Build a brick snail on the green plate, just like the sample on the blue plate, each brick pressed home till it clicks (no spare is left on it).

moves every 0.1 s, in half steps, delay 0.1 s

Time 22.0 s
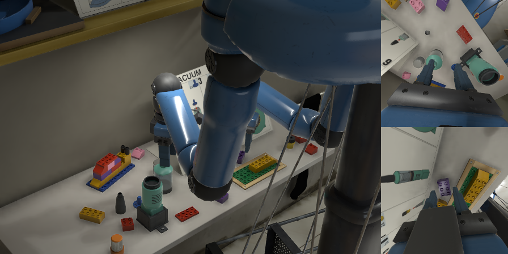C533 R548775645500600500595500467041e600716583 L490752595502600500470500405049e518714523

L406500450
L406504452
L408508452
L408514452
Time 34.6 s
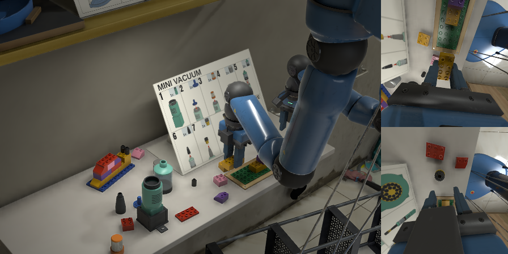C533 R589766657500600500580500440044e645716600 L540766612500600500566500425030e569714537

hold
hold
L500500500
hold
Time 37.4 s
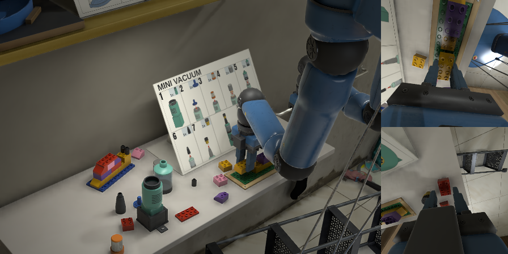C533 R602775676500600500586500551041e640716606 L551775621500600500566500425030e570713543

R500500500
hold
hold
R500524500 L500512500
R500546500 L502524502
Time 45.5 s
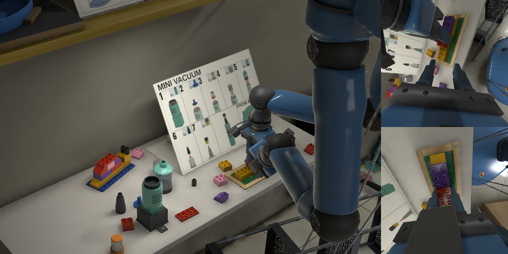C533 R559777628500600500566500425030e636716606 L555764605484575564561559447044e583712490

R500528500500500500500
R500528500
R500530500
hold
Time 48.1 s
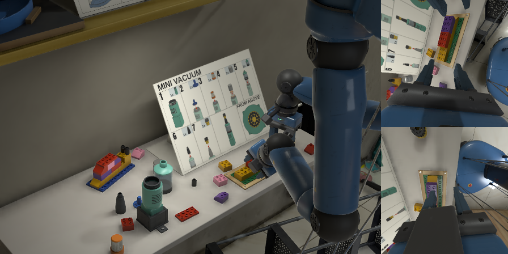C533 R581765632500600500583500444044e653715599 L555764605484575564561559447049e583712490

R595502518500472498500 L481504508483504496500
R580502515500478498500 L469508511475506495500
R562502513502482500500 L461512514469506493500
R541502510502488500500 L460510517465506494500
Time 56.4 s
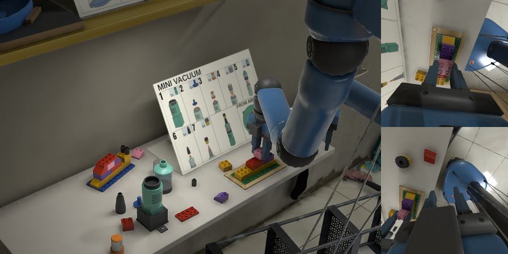C533 R608765636500600500595500467044e665710581 L563771632500600500566500425030e572709553

hold
L500502500
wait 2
L500510500
L500518500
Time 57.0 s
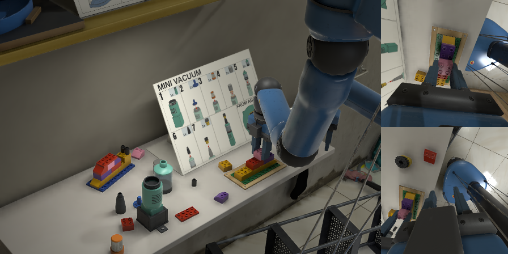C533 R608766636500600500595500467044e665710581 L563772632500600500566500425030e572709553

L500524500
L500524500
L500528500
hold
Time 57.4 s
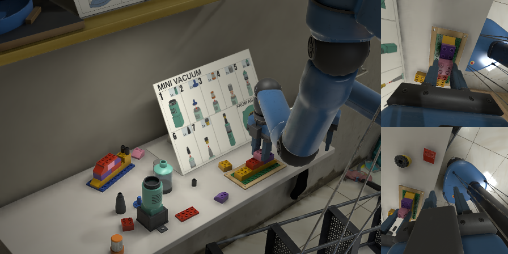C533 R608765636500600500595500467044e665709581 L563773632500600500566500425030e572709553

hold
L500514498500498500514
L500502498
L500500500500500500500
L500498500
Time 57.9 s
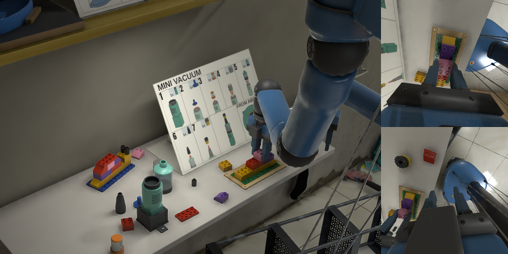C533 R608766636500600500595500467044e665710581 L563773632500600500566500425030e572710553

hold
hold
hold
hold
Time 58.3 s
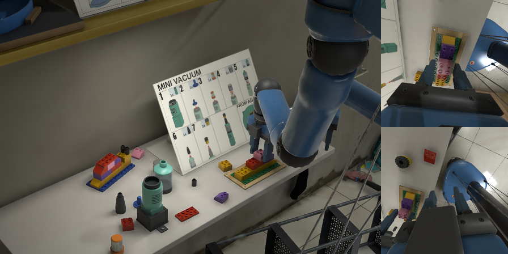C533 R608765636500600500595500467044e665710581 L563773632500600500566500425044e572709553

hold
hold
hold
R500500500500498500497 L500486498
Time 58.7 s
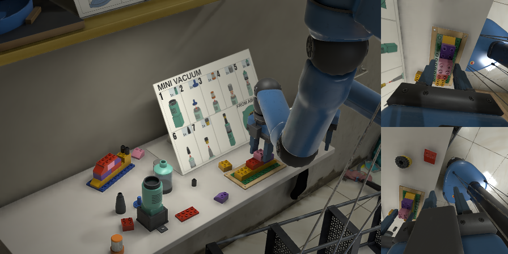C533 R608766637500600500595500467044e665710581 L563773632500600500566500425044e572709553

L498472496502502502500
L490460483509510511500
L480454464514518521500
L474464445517522522500
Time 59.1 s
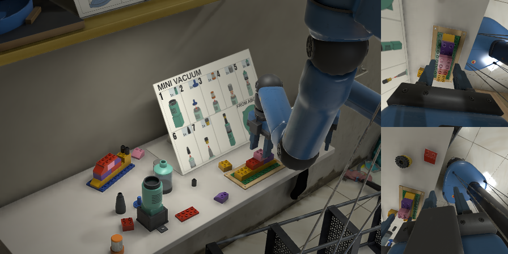C533 R608766637500600500595500468042e665710581 L562767630496600504563505423044e573711549

L468480431519522522500
L466494427521522524500
R498500498 L466500427522522522500
R488498499500496500500 L468504427522522522500
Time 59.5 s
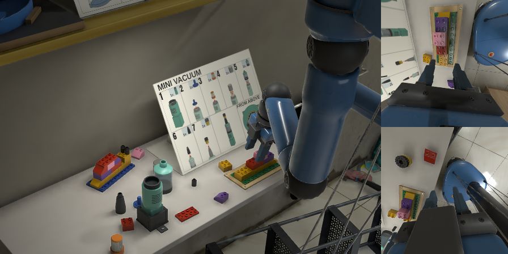C533 R608766636500600500595500468041e665710581 L555762617482596520547526416044e575716526

R472496497500490500500 L468506429522522522500
R443492494500482500500 L470506431524524519500
R419488493500476500500 L470504431524522517500
R405486492500470500500 L473504439522518516500
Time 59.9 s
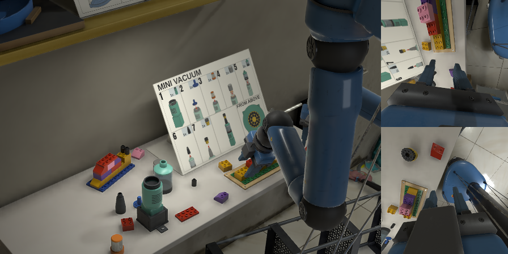C533 R601765636500600500597500476041e664712587 L548763601473587541526548416044e581714499

R396484491500468500500 L478504448520516514500
R394484489500468500500 L484502464515512508500
R394484489500468502500 L492500479509506505500
R396488491498466502500 L495500492
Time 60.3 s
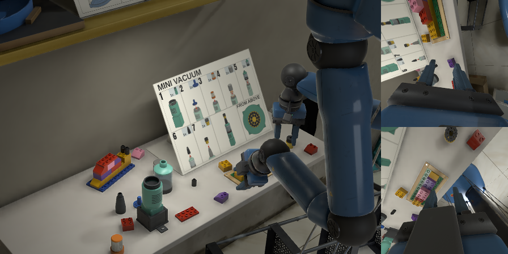C533 R579761634501600501600499499041e650716601 L543763590472577557512561422044e592708484

R394492491498466500500
R394498491500468500500 L500502500500502500500
R396508489500468500500
R406526490500468500500
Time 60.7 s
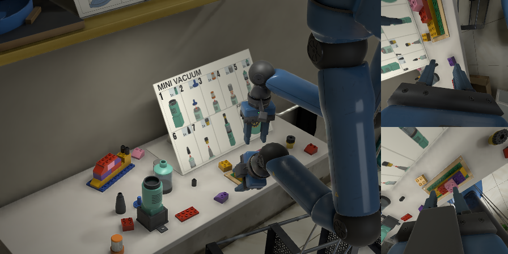C533 R555760633500600500597499525041e630716608 L542764589472576558510563423044e593708483

R421542493500470502500 L500498500
R449552496500476502500
R474554499498480502500
R492542501
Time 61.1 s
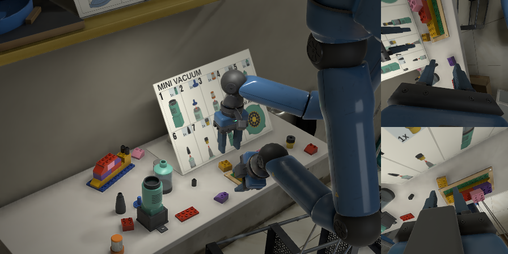C533 R538768631501600501589499546041e615712611 L542764588472576558509563423044e594708483

R500526500500496502500
R502514500
R502506500
R500502502
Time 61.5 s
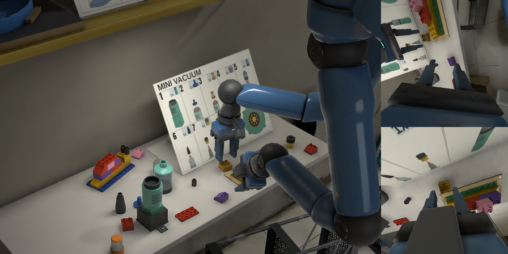C533 R537775631500600500586500550041e614712612 L542763589472576558509563423044e594708483

hold
R500500500
hold
R500504500
R500524502
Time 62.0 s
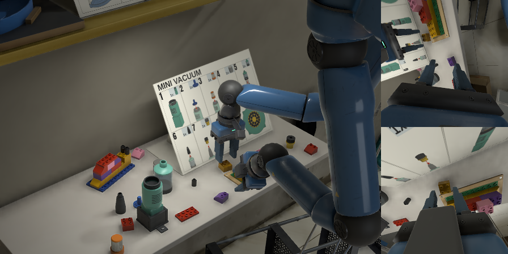C533 R537775631500600500586500550041e614712612 L542764589472576558509563423044e594708483

R498542502
R498540502
R500526502
hold
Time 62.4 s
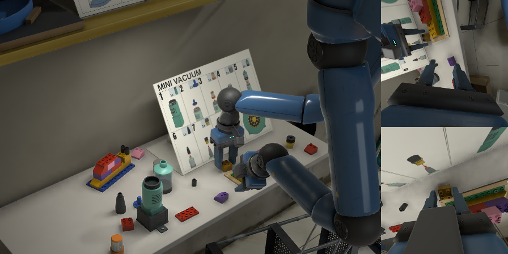C533 R536782632500600500586500550041e613712612 L542764589472576558509563423044e594708483

hold
R500500498
hold
R500500500500500500477
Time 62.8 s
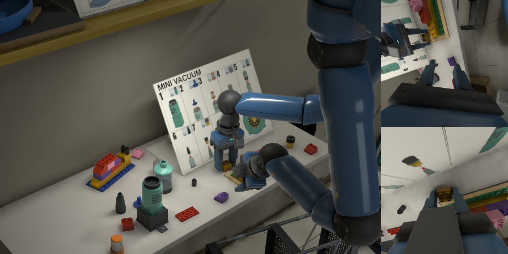C533 R536784632500600500586500550041e613712612 L542764589472576558509563423044e594708483

hold
hold
hold
hold
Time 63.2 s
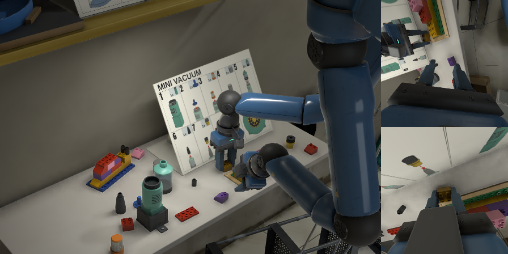C533 R536784632500600500586500550031e613712612 L542764589472576558509563423044e594708483

hold
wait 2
R500488500
R500478500500502500500
R502476498500514500500
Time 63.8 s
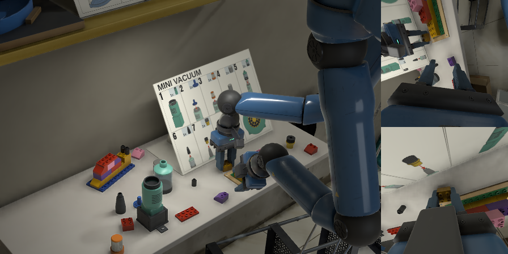C533 R536783632500600500586500550030e613712612 L542764589472576558509563423044e594708483

R504476496500528500500
R506478495500534500500
R507482493500536500500
R509482491500536500500
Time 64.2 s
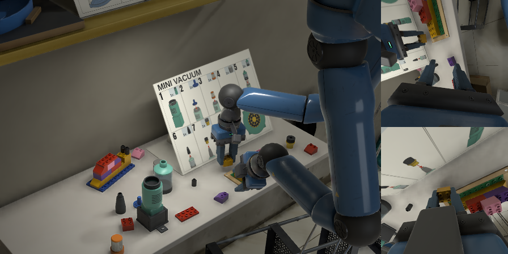C533 R537778631500600500594500534030e614712611 L542764589472576558509563423044e594708483

R511482489500536500500
R513486487500536498500
R511486487500536500500
R511486489500536500500
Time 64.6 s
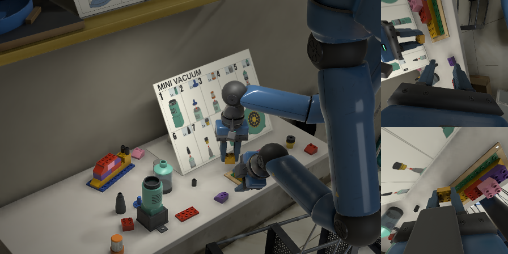C533 R539774629500600500600500507030e617713610 L542764589472576558509563423044e594708483

R513486489498536500500
R515488486498536500500
R513488487500536500500
R513488487500536500500
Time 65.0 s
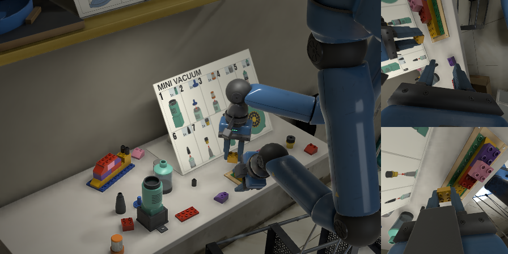C533 R542771626500600500598500479030e620714609 L542764589472576558509563423044e594708483

R514490484500536500500
R514490484500536500500
R513490487500536500500
R515494486500536498500
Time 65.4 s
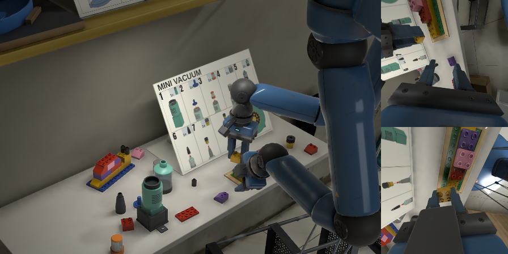C533 R545769623500600500588500452030e624715608 L542764589472576558509563423044e594708483

R514498484500534498500
R511508487500534500500
R507516493500530500500
R504520498500518500500
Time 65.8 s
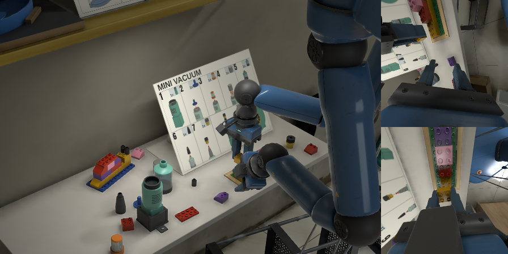C533 R548769619500600500572500430030e626715607 L542764589472576558509563423044e594708483

R502518500
R500512500
R500506500
R500504500
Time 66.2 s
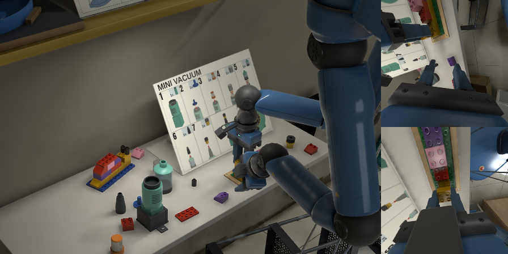C533 R548772619500600500566500425030e627715607 L542764589472576558509563423044e594708483

hold
hold
hold
R502508500
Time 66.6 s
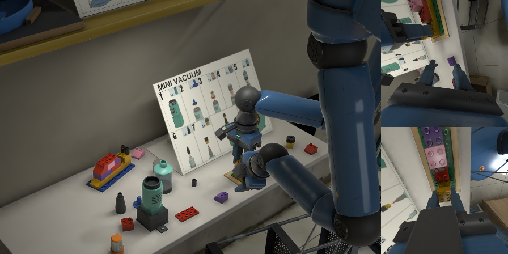C533 R548773619500600500566500425030e627715607 L542764589472576558509563423044e594708483

R504516500
R504514500
R502508500
R500508500
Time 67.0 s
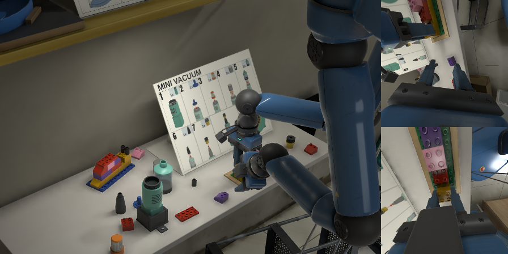C533 R549776619500600500566500425030e627715607 L542764589472576558509563423044e594708483

R500508500
hold
R500502500
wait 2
R500510500
R500518500
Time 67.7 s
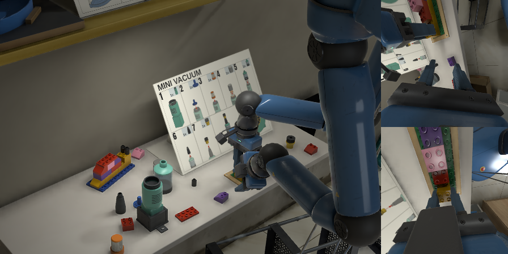C533 R549777619500600500566500425030e627715607 L542764589472576558509563423044e594708483

R500522500
R500524500
R500528500
R500528500500502500500
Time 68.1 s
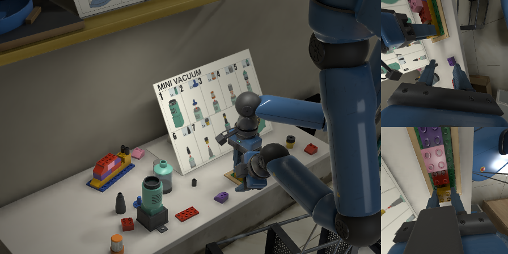C533 R549778619500600500566500425030e627715607 L543763588472576558509563423044e594707483

hold
hold
R500514500500500500514
R500502500
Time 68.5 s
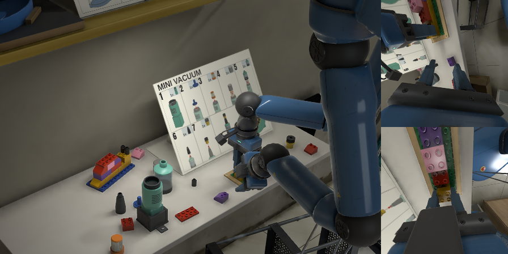C533 R549778619500600500566500425030e627715607 L543763588472576558509563423044e594708483

R500500500
hold
hold
R500498500
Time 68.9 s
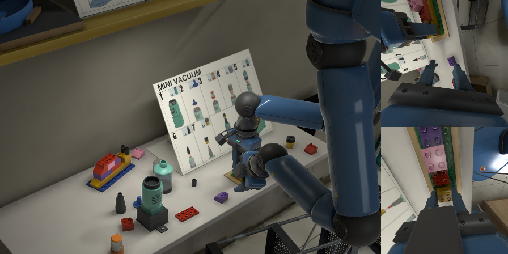C533 R548778619500600500566500425043e627715607 L542764589472576558510563423044e594708483

hold
hold
hold
hold
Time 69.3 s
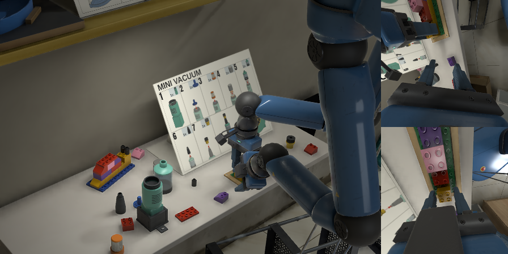C533 R549778619500600500566500425044e627715607 L542763589472576558509563423044e594708483

R502488500500500500505 L491502507496504496489
R504472502 L479504514489508495500
R511452509 L468506524481512492500
R522438516 L461508530475518489500
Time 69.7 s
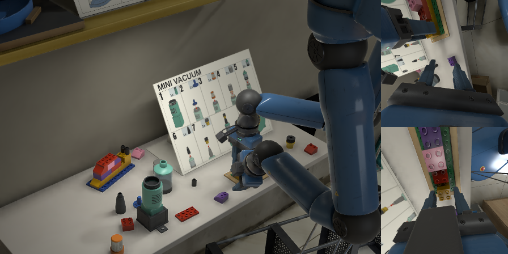C533 R549774619500600500566500425049e628715607 L540764590475579556508559420044e593709488

R546444531 L455508531473520489500
R567458545 L453508531473520491500
R578476552 L455506531473518491500
R583492555 L455506529473518493500
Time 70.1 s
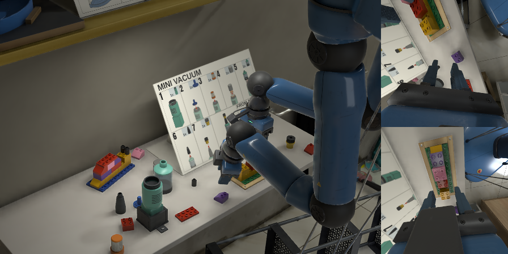C533 R558763626500600500566500425049e635716606 L531766597489590542500542409033e584715508

R585504555 L455508527471520495500
R585510555 L453508527471520495500
R583514555 L453510529471518495500
R583518555 L453512527472518497500
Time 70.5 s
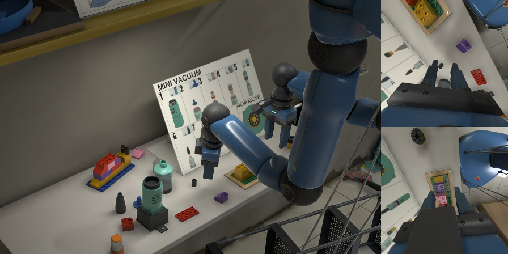C533 R577762637500600500566500425049e647716601 L521768604498597523487522403033e570716527

R581520556 L458520523474518499500
R583520555 L468526518476516501500
R578524552 L481524510486510502500
R571526546 L494518503
